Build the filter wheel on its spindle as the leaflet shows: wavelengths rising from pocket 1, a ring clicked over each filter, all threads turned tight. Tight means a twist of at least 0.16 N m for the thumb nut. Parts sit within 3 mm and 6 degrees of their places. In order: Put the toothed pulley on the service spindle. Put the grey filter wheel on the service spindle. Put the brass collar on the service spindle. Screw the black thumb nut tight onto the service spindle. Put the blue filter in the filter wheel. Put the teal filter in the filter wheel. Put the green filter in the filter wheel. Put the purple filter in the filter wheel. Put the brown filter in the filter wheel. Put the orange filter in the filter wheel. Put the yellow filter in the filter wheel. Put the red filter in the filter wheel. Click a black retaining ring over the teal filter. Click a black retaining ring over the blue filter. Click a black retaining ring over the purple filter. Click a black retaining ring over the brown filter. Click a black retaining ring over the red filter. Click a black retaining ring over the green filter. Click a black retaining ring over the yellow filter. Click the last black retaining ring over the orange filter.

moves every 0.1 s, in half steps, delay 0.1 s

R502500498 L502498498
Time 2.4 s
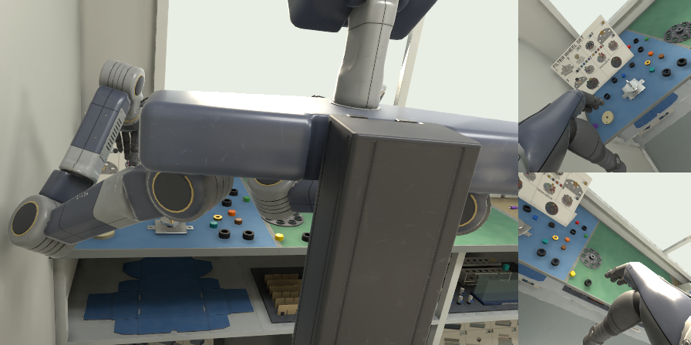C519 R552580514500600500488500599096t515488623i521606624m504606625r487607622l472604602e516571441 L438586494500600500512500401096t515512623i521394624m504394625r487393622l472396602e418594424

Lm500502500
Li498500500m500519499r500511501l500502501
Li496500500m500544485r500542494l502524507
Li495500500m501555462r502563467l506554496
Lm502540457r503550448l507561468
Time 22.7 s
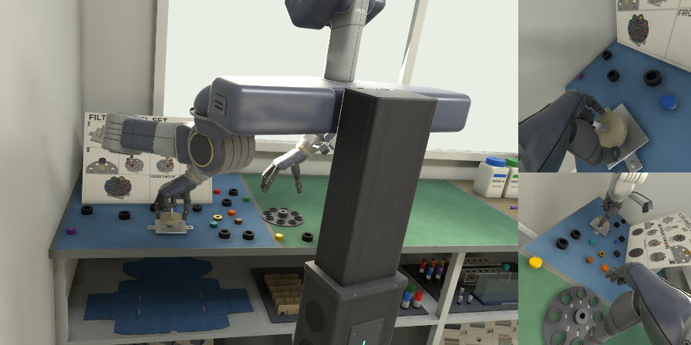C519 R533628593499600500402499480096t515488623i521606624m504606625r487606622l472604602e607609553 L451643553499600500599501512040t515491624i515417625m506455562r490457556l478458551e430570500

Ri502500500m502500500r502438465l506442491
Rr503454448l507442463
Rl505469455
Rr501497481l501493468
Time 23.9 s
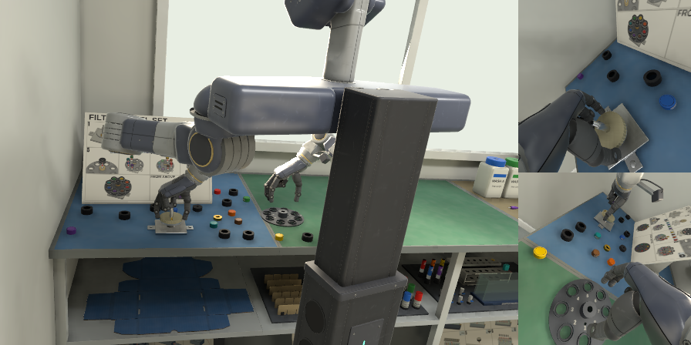C519 R536639594500600499402500479065t515506624i524585626m506588625r490540567l479539560e607613548 L451643553498600500599502511045t515494624i515413625m506455562r490457556l478458551e430570500

R504524501t500505500i500496500m500495500 L500480500m500501506r500501503
Rt500504500m500496500 L500462500500498498500t500504500m500501510r500502507l501502506e496480499
R500500498t500505500i500496500r500500499 L498434500m500500508r500501504l501501503e492454499
Rt500501500i500499500 L499412496498500498500m500500506e490436497
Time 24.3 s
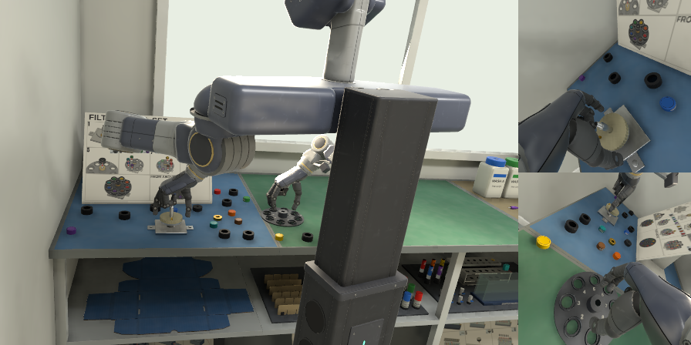C519 R537643595500600499402500479051t515513624i524579626m506580625r490540567l479539560e607614547 L451637553499600501599501512054t515501624i515406625m506457571r490459561l478460555e429565500

Rt500501500e499498504 L493396483498506500500m500500502r500500502l500500502e483434479
L485388467500516500500e470436455
L475392452500526500500r500500502e465432434
L467398440498532500500r500500502l501500502e463434413
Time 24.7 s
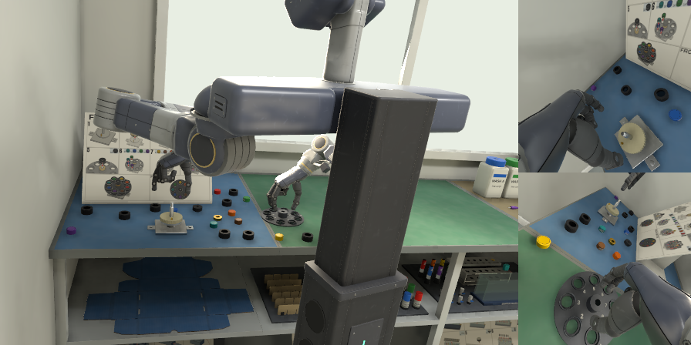C519 R537643595500600500402500479049t515515624i524579626m506579625r490540566l479539560e607614547 L448614549499600500600501504055t515501624i515406625m506457575r490459564l478461558e423550491

L463404436498536498500e462448393
L460410431500538498500e462488379
L453426422500544500500r500501501e465522359
L442442412500550500500e478548339
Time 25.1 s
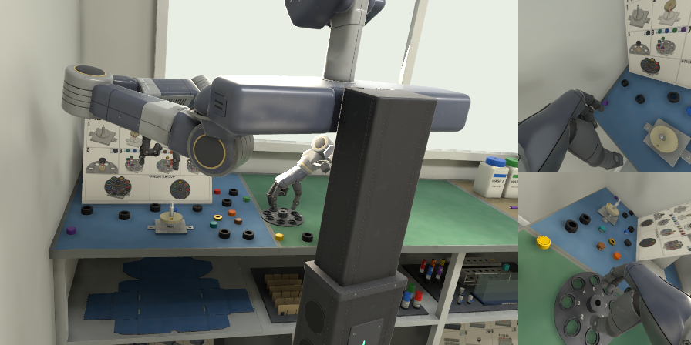C519 R537643595500600500402500479049t515515624i524579626m506579625r490540566l479539560e607614547 L441596537500600500598500480055t515501624i515406625m506457575r490459565l479461559e417544472

L433466407500554500500e498564314
L428492404500556500500e528574304
L428514404500556500500e560584317
L427528408500554502500e580592342
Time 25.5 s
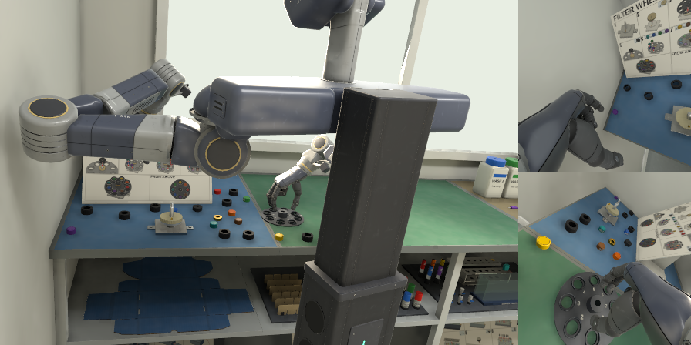C519 R537643594500600500402500479049t515515624i524579626m506579625r490540566l479539560e607614547 L425589515501600500579500439055t515501624i515406625m506457575r490460566l479461559e420561423

L432536417500548502500
L440540428500542502500e573582430
L455534447500534502500e553578468
L469526463500524502500e533568495
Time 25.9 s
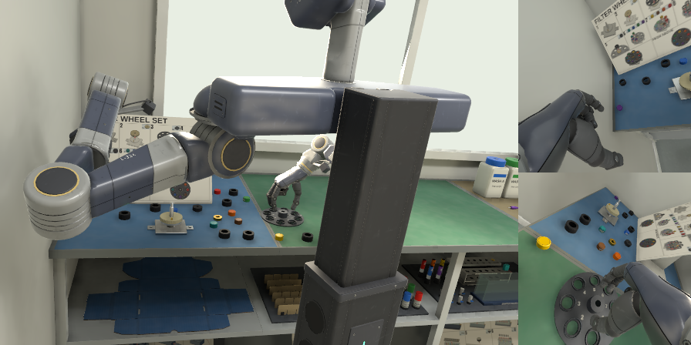C519 R537643594500600500402500479049t515515624i524579626m506579625r490540566l479539560e607614547 L411596498500600501554500416055t515501624i515406625m506457575r490460566l479461559e436580405

L483514477498512502500e516540502
L496506489498504500500
hold
hold
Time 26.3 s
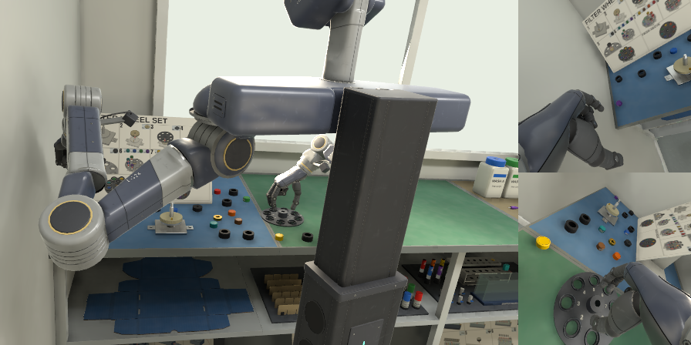C519 R537643595500600500402500479049t515515624i524579626m506579625r490540566l479539560e607614547 L408599494500600500547500412055t515501624i515406625m506457575r490460566l479461559e438585405

R502510498t500502500i500497500m500497500
R502522500t500505500i500494500m500495500
R502524500m500495500
R502520498t500504500i500494500m500495500
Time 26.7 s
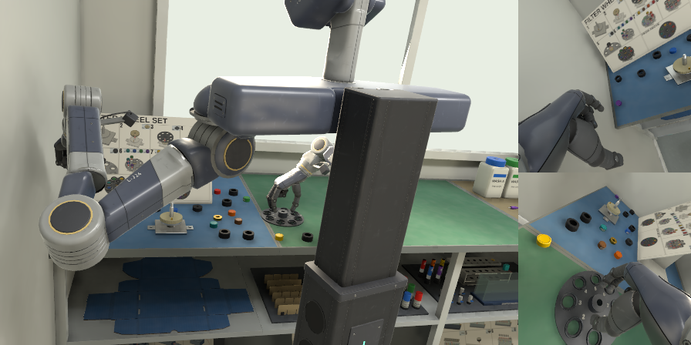C519 R537646595500600500402500479042t515518624i524575626m506575625r490540566l479539560e607615546 L408599494500600500547500412055t515501624i515406625m506457575r490460566l479461559e438585405

R502512498t500504500i500494500m500495500
Rt500504500i500494500m500495500
Rt500504500i500494500m500495500
Rt500504500i500494500m500495500
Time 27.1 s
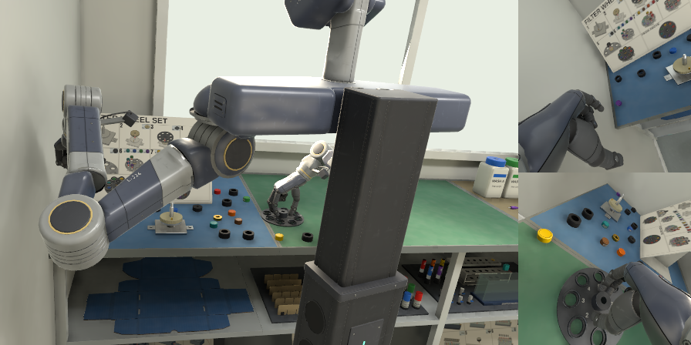C519 R537649595500600500402500479032t515522624i524568626m506570625r490540566l479539560e606615545 L408599495500600500547500412055t515501624i515406625m506457575r490460566l479461559e438585405

Rt499504500i500499500m500495500
Rt499500500i500500499m500495500
Rt500509498i499493498m500496498l500500499
R502496498t501516496i499489497m500494497r500500497l500500497
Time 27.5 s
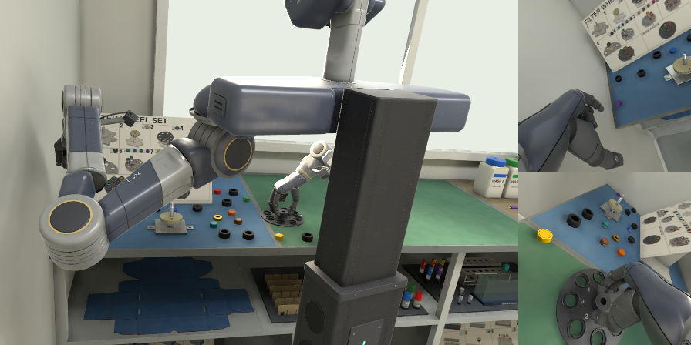C519 R537648595500600500402500479026t515524625i524565625m506565626r490540566l478539559e606615545 L408599494500600500547500412055t515501624i515406625m506457575r490460566l479461559e438585405

R502476498500502500500i499491498l501500497
R498450498500508500500t502518495i498491498m500493497r500500497e508486513
R487428492500526500500t502520494i498490497m500492496r500500497l501501498e509488509
R472414484500544500500t502518495m500492497r500500497l501500498
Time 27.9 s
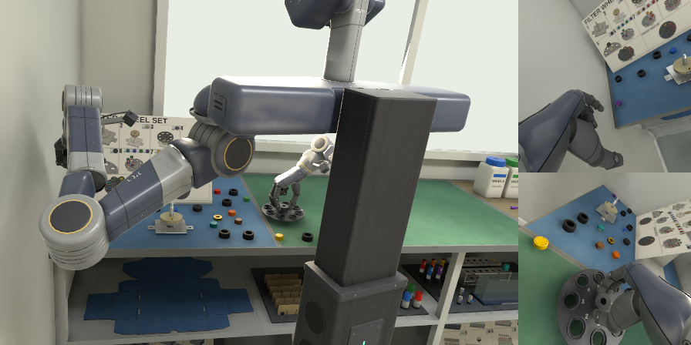C519 R535639594500600500401500488024t515526624i524564626m506565625r490540562l479540556e608614547 L408599495500600500547500412055t515501624i515406625m506457575r490460566l479461559e438585405

R446418470500556500500t502520494i498488496m500491496r500500497l500500498
R419436457500562500500t503522493m500490496r500500497l500500498
R400458451500564500500t503523493i498487496m500489496l500500498
R395474448500566500500r500501498l500501498
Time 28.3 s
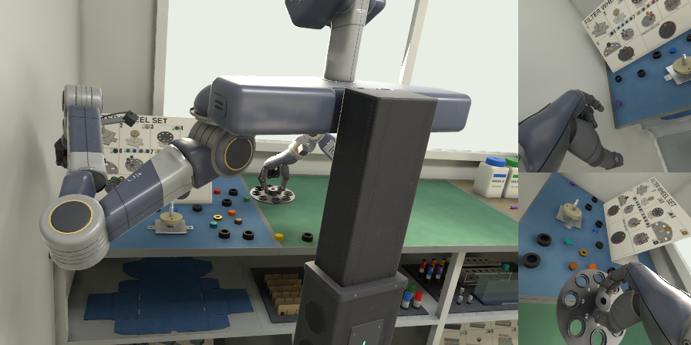C519 R519625586501600500405501532024t516526624i524564626m506565625r491539559l479540553e601615549 L408599494500600500547500412055t515501624i515406625m506457575r490460566l479461559e438585405

R393486447500566502500l500501498
R393494447500564502500
R395496448500564500500r499501499l500501499e390482532
R395496448502566500500e374472528
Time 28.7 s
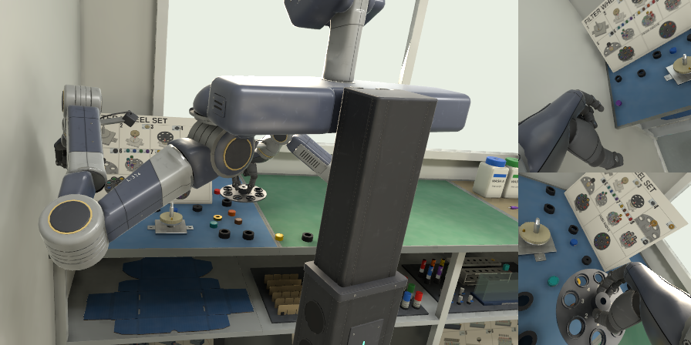C519 R496624575501600499431501572023t516526624i525564626m507565625r490541557l478541551e581613555 L408599495500600500547500412055t515501624i515406625m506457575r490460566l479461559e438585405

R393496445502566502500e361466511
R393496445500564502500r500502499e352460492
R393498445500564502500e351452471
R395498446502564502500e354446452
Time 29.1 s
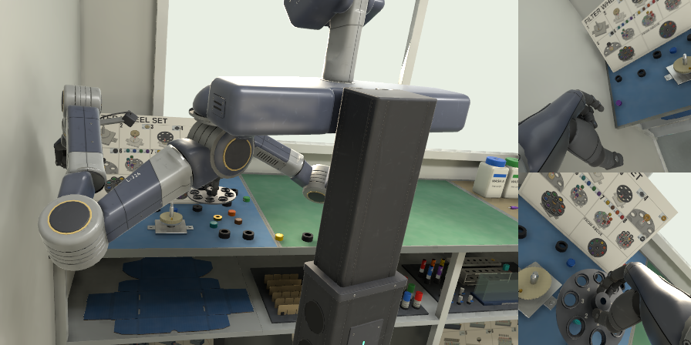C519 R472624564501600499473501596023t516526624i525564626m507565625r490542556l478542551e549604554 L408599494500600500547500412055t515501624i515406625m506457575r490460566l479461559e438585405

R403496449502558502500e368442438
R414498453500550500500e387440432
R439502464500538500500
R463506478500524502500
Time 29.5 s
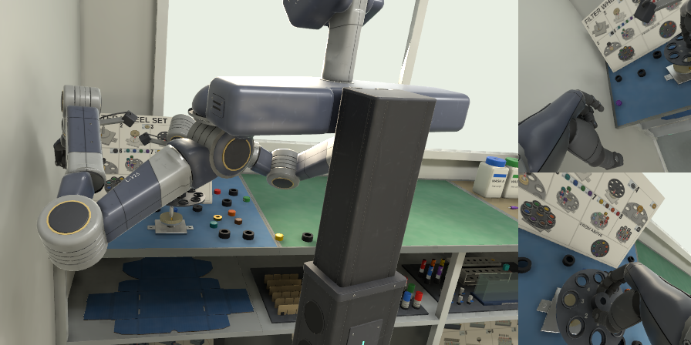C519 R453624554501600500511500599023t516526624i525564626m507564625r490543556l478542551e525592540 L407600494500600500547500412055t515501624i515406625m506457575r490460566l479461559e438585405

R485506490500512502500
hold
R504498501
hold
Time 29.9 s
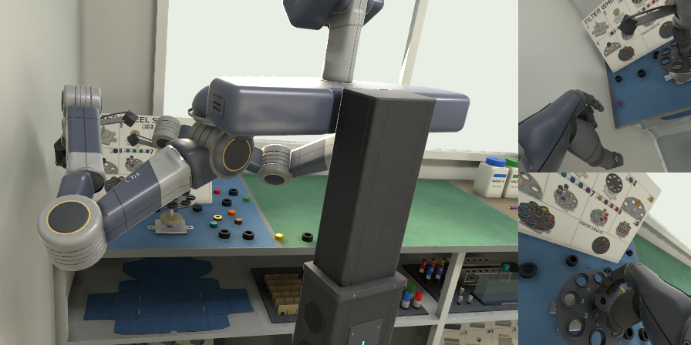C519 R451625553500600500516500599023t516526624i525564626m507564625r490543556l478542551e522591537 L408599495500600500547500412055t515501624i515406625m506457575r490460566l479461559e438585405

L502498498
R502502500502498502500
R504508503501496504500
R506512503501496506500
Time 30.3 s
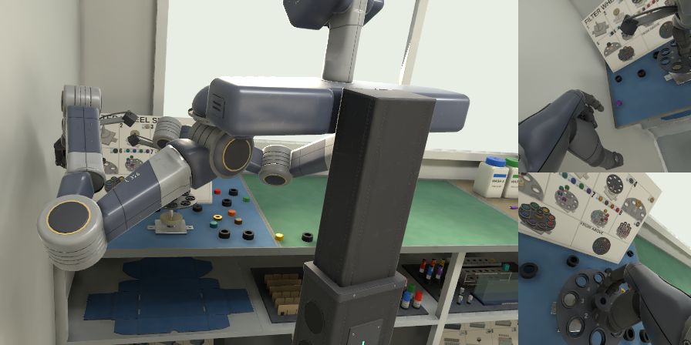C519 R450626553499600500515500599023t516526624i525564626m507564625r490543556l478542551e523592538 L408599494500600500547500412055t515501624i515406625m506457575r490460566l479461559e438585405

R506514501501496506500
R504514499
R502514498
R502514498
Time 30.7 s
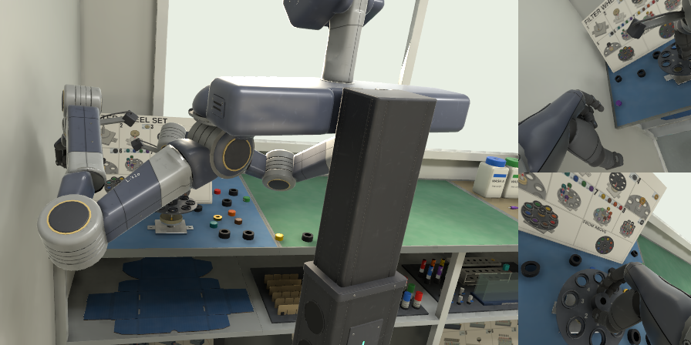C519 R451630554496600501513500599023t516526624i525564626m507564625r490543556l478542551e525595539 L408599495500600500547500412055t515501624i515406625m506457575r490460566l479461559e438585405

R502514498
R502510498
R504504499
R504500501
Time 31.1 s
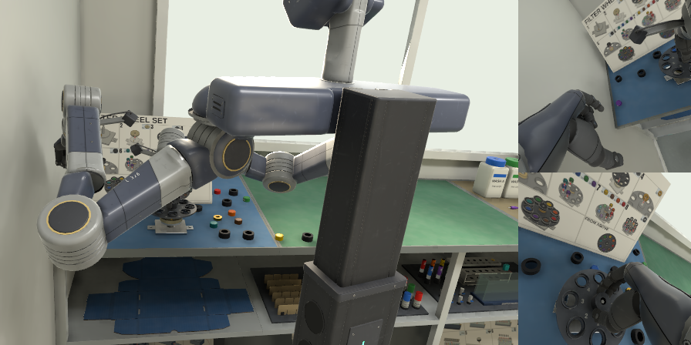C519 R451633554496600501513500599023t516526624i525564626m507564625r490543556l478542551e526596538 L408599494500600500547500412055t515501624i515406625m506457575r490460566l479461559e438585405

R502498500
hold
hold
R502502498
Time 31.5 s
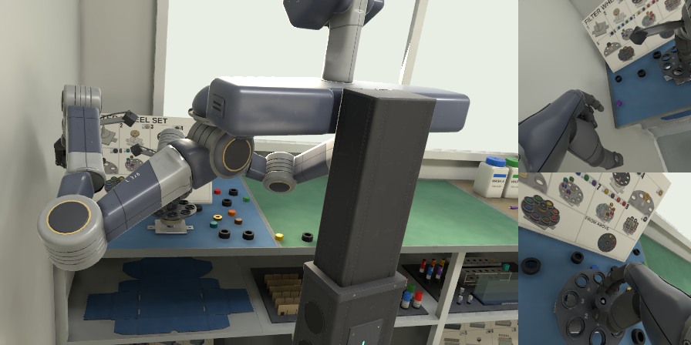C519 R450633554496600501513500599023t516525624i525563626m507564625r490543556l478542551e526596538 L408599494500600500547500412055t515501624i515406625m506457575r490460566l479461559e438585405

R502508498
R502512498500500502500
R504510501
R504508501
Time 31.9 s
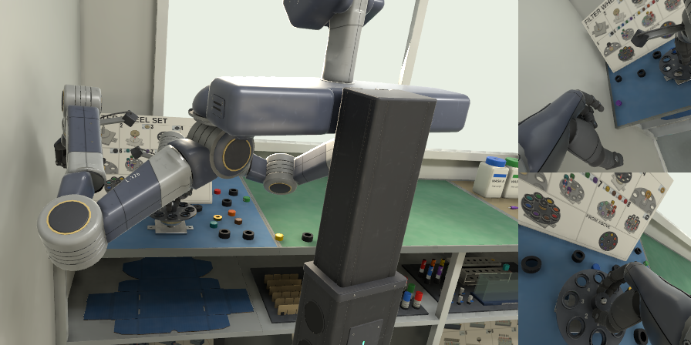C519 R451635554495600500513500599023t516525624i525563626m507564625r490543556l478542551e526597538 L408599494500600500547500412055t515501624i515406625m506457575r490460566l479461559e438585406

R502506500
R502506498
R502506498
R502506500
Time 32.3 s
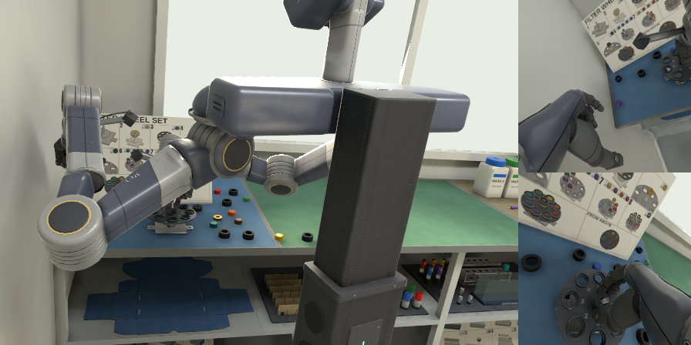C519 R450637554495600500513500599023t516525624i525563626m507564625r490543556l478542551e527598537 L408599494500600500547500412055t515501624i515406625m506457575r490460566l479461559e438585406

R502506500
R502504498t503524492m499491496
R502502498
hold
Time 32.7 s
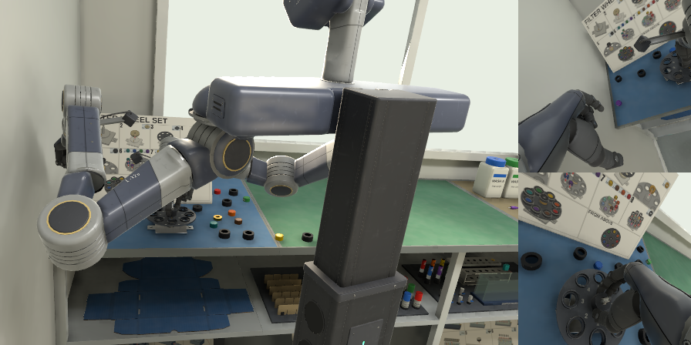C519 R450638553495600500513500599023t516526624i525564626m506564625r490543556l478542551e527598537 L408599494500600500547500412055t515501624i515406625m506457575r490460566l479461559e438585406

hold
R502498500t502518495i498490497m500493497
Rt501506499i499497499m500497499
R502498500500502500500t500499500i500501500m500501500
Rt500498500i500502500m500502500
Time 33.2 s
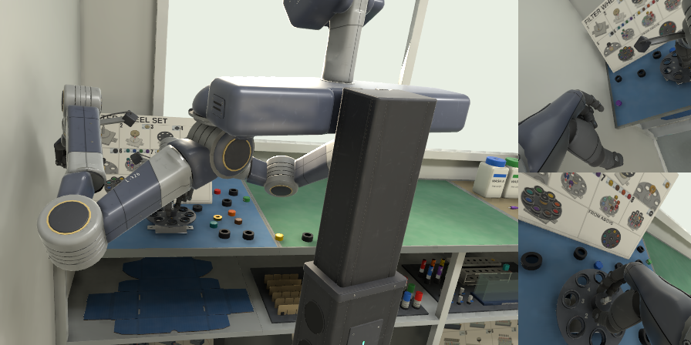C519 R450639554495600500513500599025t516525624i524564626m506565625r490543556l478542551e526598537 L408599494500600500547500412055t515501624i515406625m506457575r490460566l479461559e438585406

R504496499t500498500i500503500m500503500
R504494499t500497500i500504500m500504500
R504480499t500490500i500513500m500512500r500499502l500499501
R504460501500498498500t500492500r500498506l501498505
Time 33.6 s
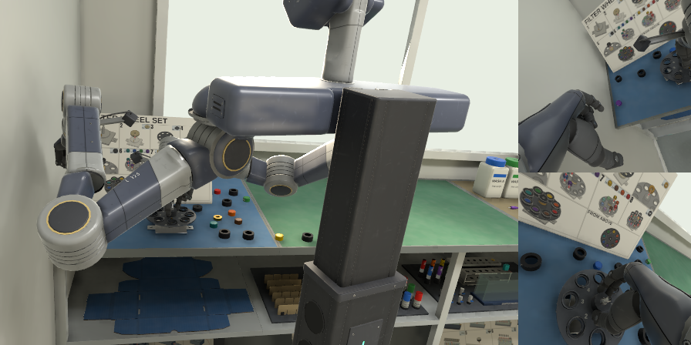C519 R450638554496600500514500599033t515521624i525568626m506569625r490543556l478542551e526597537 L408599494500600500547500412055t515501624i515406625m506457575r490460566l479461559e438585406

R508436503499494494500t500495500i499508500r500499504l500499504
R515422508499488494500r500499503l500499503
R535432523501482496500r500500502l500500502e522486544
R553452538500480498500m501500500
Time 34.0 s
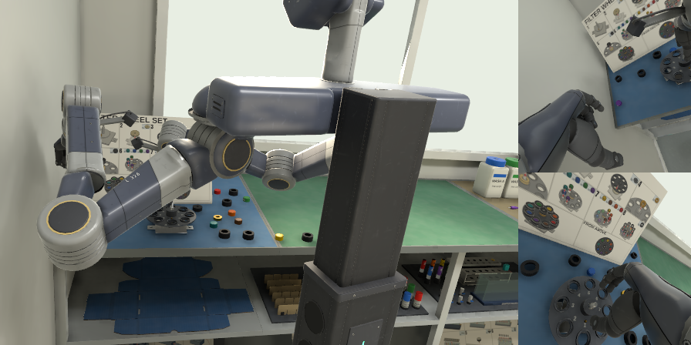C519 R452624555499600500507500600049t515514624i524579626m506579625r490541561l478540556e527593543 L408599494500600500547500412055t515501624i515406625m506457575r490460566l479461559e438585405

R553472536498482498500r500500502l500500502
R541484526500486498500r500500502
R523492511r500500502l500500502
R508496501500498500500r500500502
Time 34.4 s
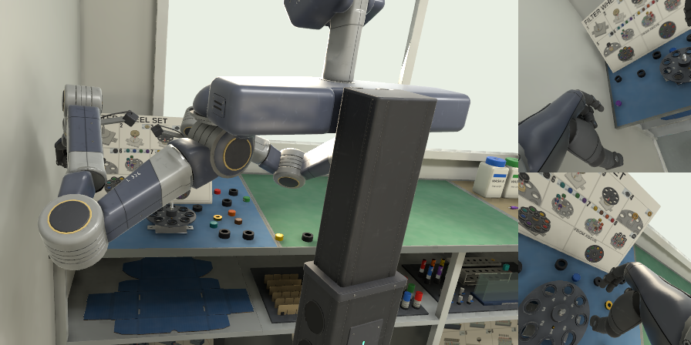C519 R462618562500600500495500600049t515514624i524579626m507579625r490541564l478540558e535596550 L408599495500600500547500412055t515501624i515406625m506457575r490460566l479461559e438585405

Rl501500501
hold
Rl501499501
hold
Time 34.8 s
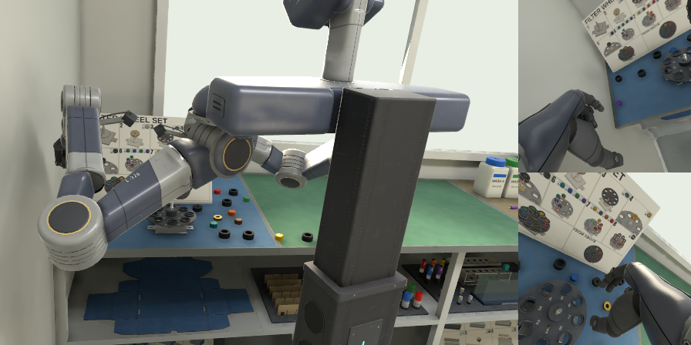C519 R462618562500600500495500600049t515514624i524579626m507579625r490541565l479540559e535596550 L408599494500600500547500412055t515501624i515406625m506457575r490460566l479461559e438585405

R504498501
hold
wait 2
Rt500498501i499504501m499496498
Rt500490501i497513501m498480488
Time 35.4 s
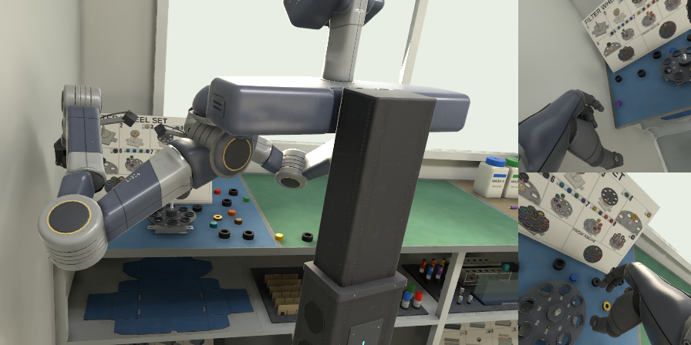C519 R462618562500600500495500600050t515514625i523580626m506578625r490541566l479539560e535596550 L408599494500600500547500412055t515501624i515406625m506457575r490460566l479461559e438585405

Rt500480500i495520500m499468469
Rt500478498i494520498m500472461
Rt500484497i495513496m501486468
Rt500492498m501496480
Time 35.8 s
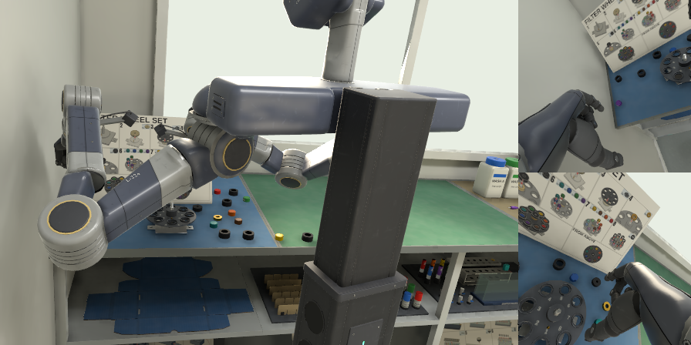C519 R462618562500600500495500600067t515491624i517602625m506544584r490541566l479539560e535596550 L408599494500600500547500412055t515501624i515406625m506457575r490460566l479461559e438585405

hold
Rm500500495
Rt500502501i499500500
R509508505500496500500t500514501i499492500
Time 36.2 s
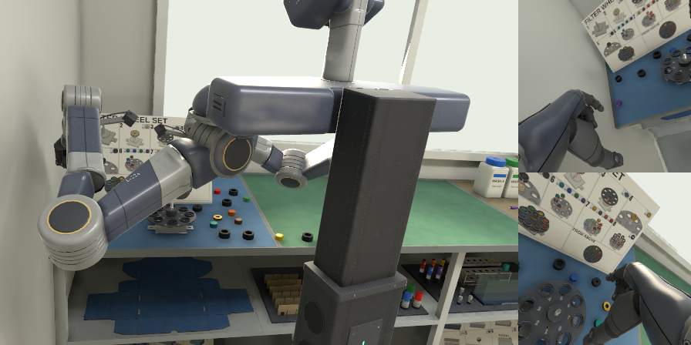C519 R462618562500600500495500600069t515488623i516601625m506543574r490541566l479539560e535596550 L408599494500600500547500412055t515501624i515406625m506457575r490460566l479461559e438585405

R520522513500490500500t500516500i499489500
R535540521500484500500i500490497
R546556529500478500500t500508494i500490489
R555570537500472502500t501511487i501488483
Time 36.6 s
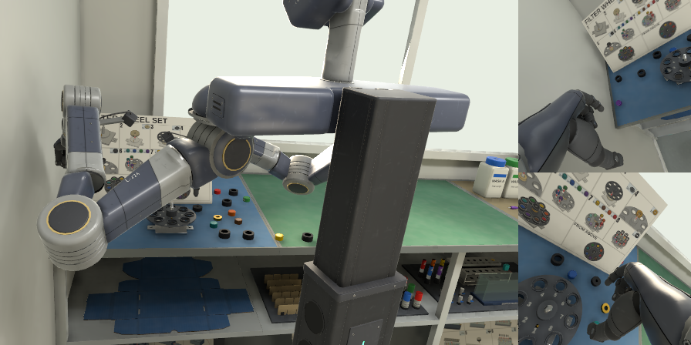C519 R469626567500600500483500599044t515505622i515586622m506543574r490541566l479539560e546603552 L408599494500600500547500412055t515501624i515406625m506457575r490460566l479461559e438585405

R562578542500466502500t501511485i501490486e606556508
R560576542500468500500t501511488e601548499
R553570536500472500500t500504494i501497498e587540489
R539556526500478500500t500503498i500499500e565530484
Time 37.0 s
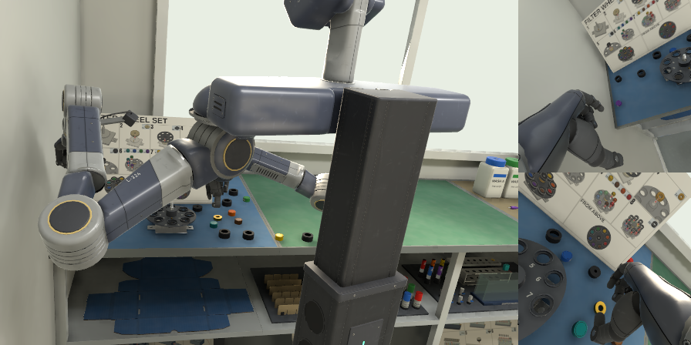C519 R481643576500600500461500592026t517519607i516576608m506543574r490541566l479539560e567614552 L408599495500600500547500412055t515501624i515406625m506457575r490460566l479461559e438585405

R526544514500486500500t500504499i500497499l500500499e543520484
R513526506502492500500t500501500i500499500
R506510503t500504499i501495498m500500499r500500499
Rt500499500i500500501m501500500r500500501
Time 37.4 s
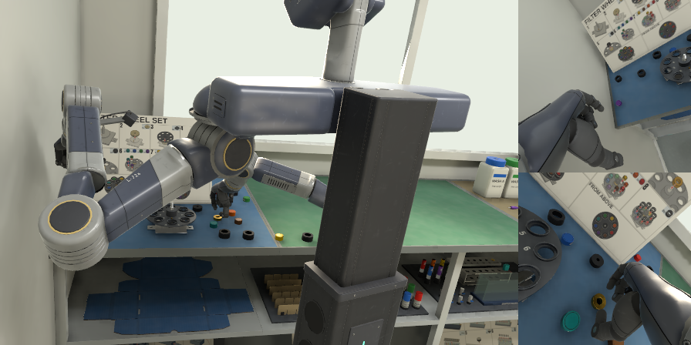C519 R484649578500600500454500589022t516521606i517573607m506543574r490541565l479539559e573617550 L408599494500600500547500412055t515501624i515406625m506457575r490460566l479461559e438585405

Rt500502499i500496499m500500499r500500499
Rt500498501i500502501m500500501r500500501l500500501
R504504499
R504510499
R504516499
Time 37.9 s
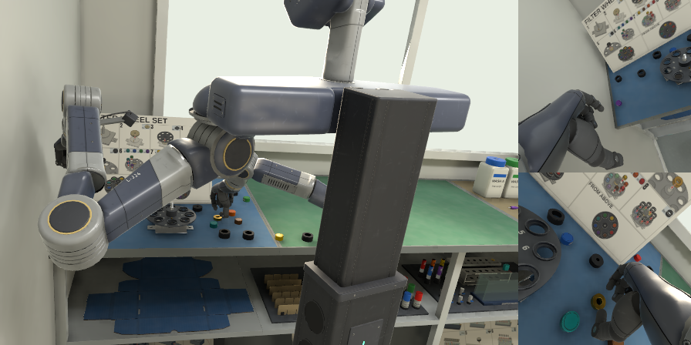C519 R484650578500600500454500589023t516521607i517573608m506543574r490541566l479539560e574618549 L408599494500600500547500412055t515501624i515406625m506457575r490460566l479461559e438585405

R502520498
R502518500
R502512500
R502508498
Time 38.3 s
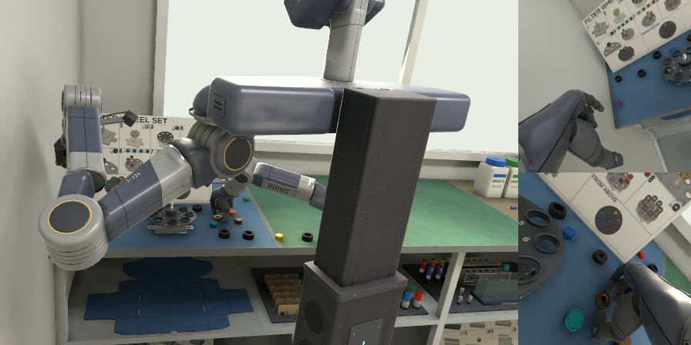C519 R484654578500600500454500589023t516520607i517574608m506543574r490541566l479539560e574619548 L408599494500600500547500412055t515501624i515406625m506457575r490460566l479461559e438585405

hold
hold
Rt501505499i500495500
hold
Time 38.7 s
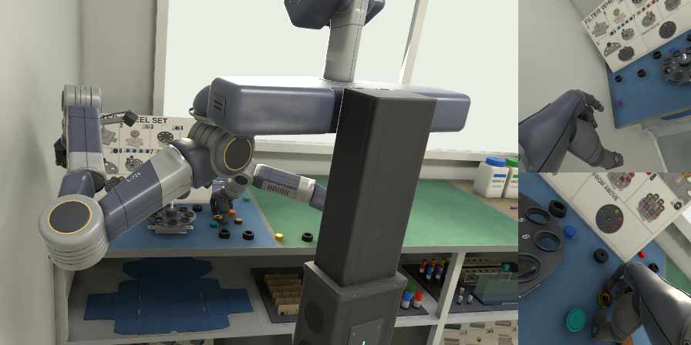C519 R484655578500600500454500589022t516521607i517573607m506543574r490541566l479539560e574619548 L408599494500600500547500412055t515501624i515406625m506457575r490460566l479461559e438585405

Ri500495500
Rt500502500i500495500
hold
Rt500502501i500496501
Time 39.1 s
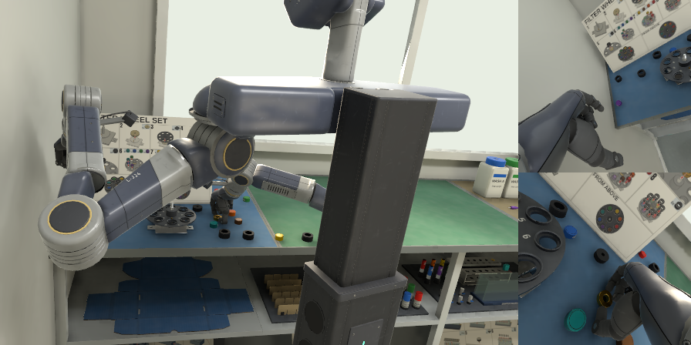C519 R484655578500600500454500589014t517526606i517567607m506543574r490541566l479539560e574619548 L408599494500600500547500412055t515501624i515406625m506457575r490460566l479461559e438585405

Rt500503500i500496500
Rt500499500i500499500
Rt500501499i500498499m500500499r500500499l500500499
Rt501504498i501496498m500500497r500500497l501500497
R502494498t501505498i501495498
R502476498t500506498i501494498m500500497r500500497l501501497
